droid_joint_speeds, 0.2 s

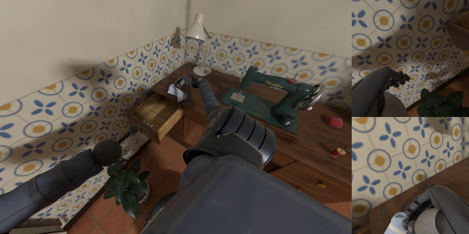R joints 16 46 32 46 88 -48 -11, 545 -688 814, 66 48 -58, 65 -75 13, 0, tips 15 40 123, 21 55 126, 4 54 125, -12 49 122, -28 50 109. L joints 75 6 -96 109 37 -97 103, 433 -82 837, 0 0 -100, -100 0 0, 96, tips 15 12 123, 21 -106 124, 4 -106 125, -13 -107 122, -28 -104 102. Torso joints 639. Camera 95 -64 1347, 37 -53 -76, -82 -58 0

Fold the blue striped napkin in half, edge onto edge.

[0.55, 0.02, -0.21, -0.67, -0.02, 0.01, -0.43, 1.00, 0.000, 0.000, 0.000, 0.000, 0.000, 0.000, 0.000, 0.000, 0.000, 0.000, 0.000, 0.000, 0.000, 0.000, 0.000, 0.00, 0.00, 0.00, 0.00, 0.00, 0.00, 0.00, 0.00, 0.000, 0.000, 0.000, 0.000, 0.000, 0.000, 0.000, 0.000, 0.000, 0.000, 0.000, 0.000, 0.000, 0.000, 0.000, 0.000]
